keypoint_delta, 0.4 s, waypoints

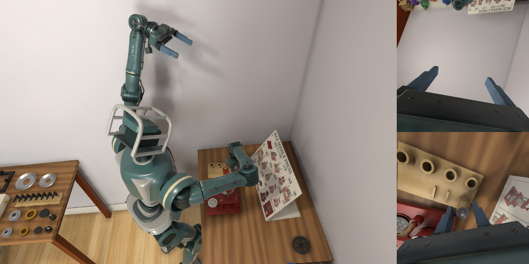R 90 1371 932, 0 100 0, 85 0 52, 42. L -119 543 955, 82 39 -42, 42 10 90, 110. Base. Camera 2212, -8 73 67, 99 10 0

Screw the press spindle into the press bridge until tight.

R500502500534500521466501480 L500500500 B500500500
